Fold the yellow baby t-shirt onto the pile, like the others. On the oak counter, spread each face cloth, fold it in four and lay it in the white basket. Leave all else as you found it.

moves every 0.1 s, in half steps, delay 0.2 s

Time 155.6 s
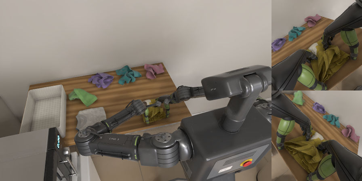C545 R529733441486598485441504580086t515497625i521594626m504601625r488595622l473596607e628692440 L508734433521598497508495400086t515503624i521406626m504398625r487404622l472403606e444677355

R507500492499500502500i500501500m499496500r500502500 L503500490t500492501i500501500m500502501l500503502
R505500491i500502500r500503500 L503500490500500500500t500487501i500503500m500503500r500503500l500504502
R505500491502500501500 L503500490t500492500i500502500r500502500
R506500494i499502500r500502499 L502500492t500498500r500502500l500502501
R506500494r500502499 L502498492500500500500i500501500m500503500r500504500l500503501
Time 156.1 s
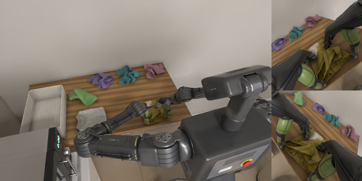C545 R530733439485598485441503580083t515497625i521594626m504596625r488596622l472596607e629692440 L508734431521598498508496400076t516496625i521408626m504402625r487407622l472405607e444676354

R506500494i500501499 L504498493l500503501
R506498494500500500500i500501499 L504500493t500502500
R506498496m500498501 Li500500499
Rr500499500 Lt500502499
R503500499 Li500499500
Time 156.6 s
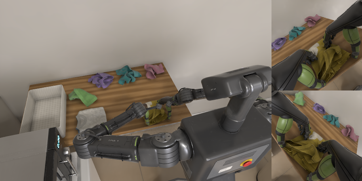C545 R531733437485598486441502580084t515497625i521596625m504596625r487598621l472596607e630693439 L508734429521598498508496400072t516494625i521409626m504404625r488411621l472409609e444677352

Rm501498500 Lr500501500
Li500501501m500503501r500502500l500502500
Li500501500
Lm500502500
Rm500499500
hold
Ri501500501 Lm500502500r500501500
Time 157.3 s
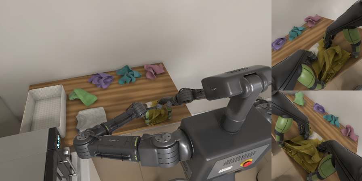C545 R532733437485598486441502580084t515497625i521596625m505595626r487597621l472596607e630693439 L508734429521598498508496400073t515496624i521409626m504405625r488412621l472412609e444676352

Rm499499500
R504496495
R504490489i500499500 Li500501500
R505488485497500497500
R506488483494500494500m500499500 Lt500499500
R508490482492500491500m501500500 Lr500501500
R508492482492498491500m500501500 Ll500501501
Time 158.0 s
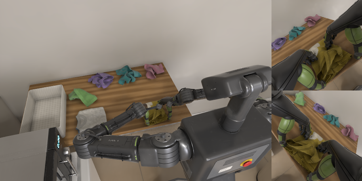C545 R532732436486598485441503580084t515497625i521596626m504596625r487597621l472596607e629692440 L508734429522598498508496400073t516496624i521410625m504406625r488413621l472412609e444676352

R506494481494498492500
R508496482496500492500
R509496480
R509496480498500499500
R511498480498500499500 L503498497
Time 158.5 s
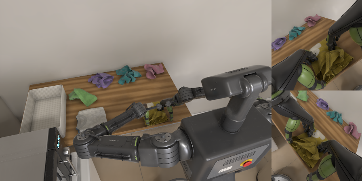C545 R534730431494598480441513580084t515497625i521596626m504597625r487597621l472596607e626691440 L508734429522598498508496400072t516495624i521410625m504406625r488414621l472412610e444676352

R512498481
R511498480e501496503 Lm500502500
R510498482
R510496482
R511498480 Lr500501500
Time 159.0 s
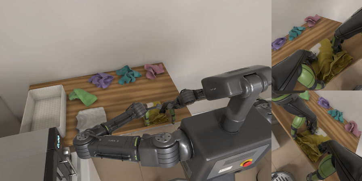C545 R536730425494598479441514580084t515497625i521596626m504597625r487597621l472596607e626691440 L508734429522598498508496400072t516495624i521410625m504407625r488414621l472412610e444677352

R511498480
R512498481
R511498487
hold
hold
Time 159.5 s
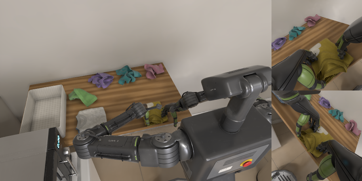C545 R538730420494598479441514580084t515497625i521596626m504597625r487597621l472596607e627692440 L508734429522598498507496400071t516495624i521410625m504407625r488414621l472412610e444677352

hold
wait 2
R503494499 L503498499
R503480499 L501496503r500499500
R504466501 L500492506t499501500r500497500l500497499
R507464504502498501500 L499490508t499502500i500499500m500501500r500495500l500495498
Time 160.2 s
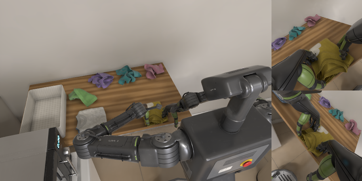C545 R539730420494598479441514580084t515497625i521596626m504597625r487597621l472596607e627692440 L508734429522598498507496400071t516495624i521410625m504407625r488414621l472412610e444677352

R510470507504498499500 L500490506502500501500r500495500
R513476511507498498500 L501488504r500497500
R516480516509496499500 L501486504t500501500l501501500
R520482521511494497500 L499486504l501502501
R523484526511494497500 L501486504
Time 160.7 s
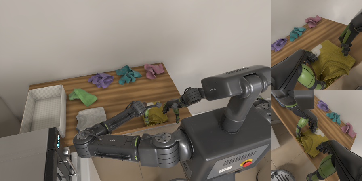C545 R541722422495598482440512579084t515497625i521596626m504597625r487597621l472596607e627688442 L508732431521598498507497400073t515497624i521409625m504409625r488409622l472408608e444676353

R524486529509494497500 L501486503
R526488529509494499500 L502486501l500498499e499488504
R526488531511494499500 L500486500
R527488532511496497500 L500486500
R528490530509496497500 L501488498l500500501
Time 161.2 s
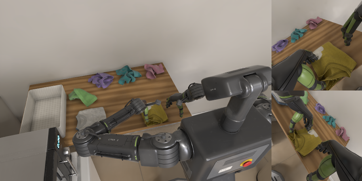C545 R546718430498600491436506577084t515497625i521596626m504597625r487597621l472596607e634683443 L507729432521598498507497400073t515497624i521409625m504409625r488409622l473409609e443674354

R526490529509494499500 L501486498
R525488527506496500500e537484497 L499486497l500501500
R525488527e533482496 L499486497l500499500
R527490526 L499488497
R527490526 L499488497
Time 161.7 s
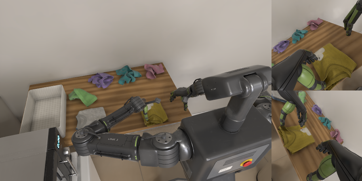C545 R553716439500600500433500574084t515497625i521596626m504597625r487597621l472596607e644679442 L506726432521598499508497400073t515497624i521409625m504409625r488409622l473410609e443672353

R526492525 L497488497
R526492525 L497488497
R527492526 L495488496
R527492526 L495488496
R527492526 L495488496
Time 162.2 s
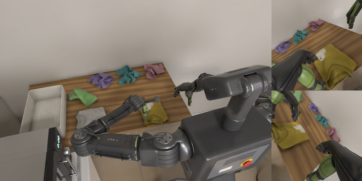C545 R559714446500600500433500574084t515497625i521596626m504597625r487597621l472596607e653676440 L505723431521598499508497400073t515497624i521409625m504409625r488409622l473407608e443671352

R526494523 L495488496
R518496514
L501496498
hold
hold
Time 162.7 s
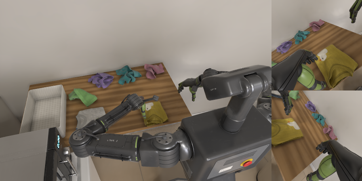C545 R566712453500600500433500574084t515497625i521596626m504597625r487597621l472596607e660675437 L504721431521598499508497400073t515497624i521409625m504409625r488409622l473407608e442670350

hold
hold
R501498496 L501498498
R499498496
hold
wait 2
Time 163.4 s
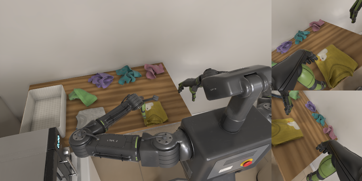C545 R566712453500600500433500574084t515497625i521596626m504597625r487597621l472596607e660675437 L503721431521598499508497400073t515497624i521409625m504409625r488409622l473407608e442670350

R503498499 E493498
E474493
E445486
E413478
E384471
E363465
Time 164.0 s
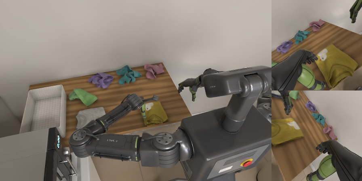C545 R566712453500600500433500574084t515497625i521596626m504597625r487597621l472596607e660675437 L503721431521598499508497400073t515497624i521409625m504409625r488409622l473407608e442670350

E350461
E347460
E355463
E372467
E398474
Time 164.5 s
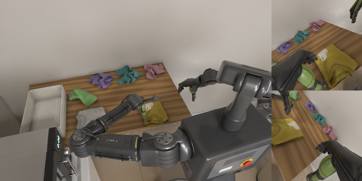C545 R566712453500600500433500574084t515497625i521596626m504597625r487597621l472596607e660675437 L503721431521598499508497400073t515497624i521409625m504409625r488409622l473407608e442670350

E430482
hold
hold
hold
hold
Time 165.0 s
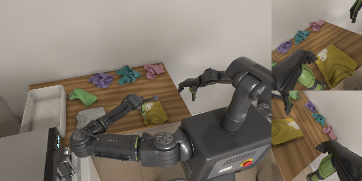C545 R566712453500600500433500574084t515497625i521596626m504597625r487597621l472596607e660675437 L503721431521598499508497400073t515497624i521409625m504409625r488409622l473407608e442670350

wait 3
E505501
E522505
E548511
E578517
E607523
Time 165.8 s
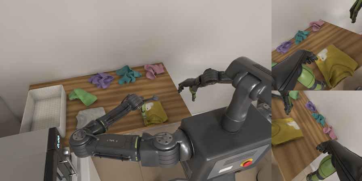C545 R566712453500600500433500574084t515497625i521596626m504597625r487597621l472596607e660675437 L503721431521598499508497400073t515497624i521409625m504409625r488409622l473407608e442670350

E631529
E648533
E658535
E659535
E652533
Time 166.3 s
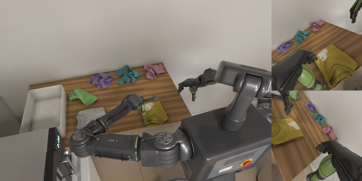C545 R566712453500600500433500574084t515497625i521596626m504597625r487597621l472596607e660675437 L503721431521598499508497400073t515497624i521409625m504409625r488409622l473407608e442670350

E637530
E615525
E587519
E555512
hold
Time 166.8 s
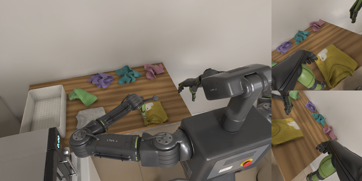C545 R566712453500600500433500574084t515497625i521596626m504597625r487597621l472596607e660675437 L503721431521598499508497400073t515497624i521409625m504409625r488409622l473407608e442670350

hold
hold
hold
hold
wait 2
B494500500
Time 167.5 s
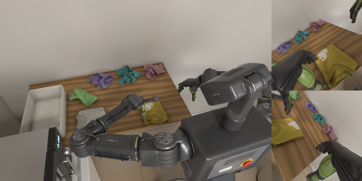C545 R566712453500600500433500574084t515497625i521596626m504597625r487597621l472596607e660675437 L503721431521598499508497400073t515497624i521409625m504409625r488409622l473407608e442670350

B480500500
B465500500
B454500500
B451500501
B457500501
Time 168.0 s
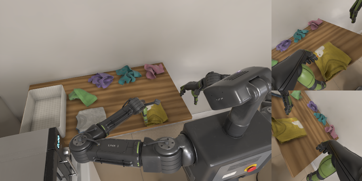C545 R568713447500600499433501574084t515497625i521596626m504597625r487597621l472596607e662675429 L505721425522598498507496400073t515497624i521409625m504409625r488409622l473407608e444669342

B470500500
B487500500
hold
L497504512497500501500
hold
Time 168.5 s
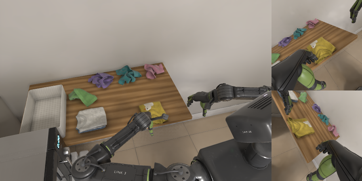C545 R574712425500600501433499574084t515497625i521596626m504597625r487597621l472596607e667675411 L511720403521598499508498400073t515497624i521409625m504409625r488409622l473407608e450670324

hold
hold
hold
hold
hold
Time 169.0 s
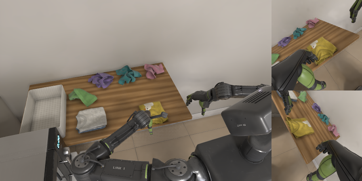C545 R574712427500600500433500574084t515497625i521596626m504597625r487597621l472596607e667675412 L511720405521598498508497400073t515497624i521409625m504409625r488409622l473407608e450669325

hold
L512498503511498505500
L523498505522494511500
L526498507526494511500
L524498510526494511500
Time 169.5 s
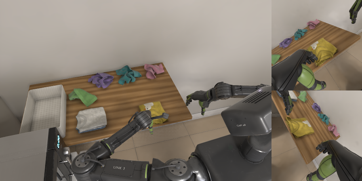C545 R574712427500600500433500574084t515497625i521596626m504597625r487597621l472596607e667675412 L512721406518598504509502400073t515497624i521409625m504409625r488409622l473407608e450670325

L523502512524494510500
L522502511524494510500
L520502510526494511500
L517502510526494511500
L517504510526494511500
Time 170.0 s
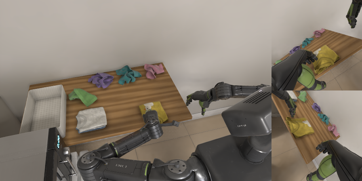C545 R574712427500600500433500574084t515497625i521596626m504597625r487597621l472596607e667675412 L518721410508596528513527405073t515497624i521409625m504409625r488409622l473407608e452677330

L517506510526492511500
L514508511524492510500e520534521
L512512512524492510500
L511518513524492510500
L511522513525490508500
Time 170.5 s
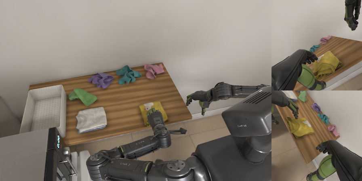C545 R574712427500600500433500574084t515497625i521596626m504597625r487597621l472596607e667675412 L522723414496586550516550415073t515497624i521409625m504409625r488409622l473407608e457688335

L509526512525490508500
L507530511524492510500
L506530513527492509500
L506530513525492508500
L503518507515496507500
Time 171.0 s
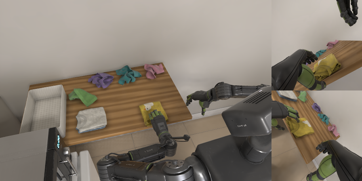C545 R574712427500600500433500574084t515497625i521596626m504597625r487597621l472596607e667675412 L524730419484571568517570431073t515497624i521409625m504409625r488409622l473407608e465700337

hold
hold
hold
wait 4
L498504499
L497510501e501498505
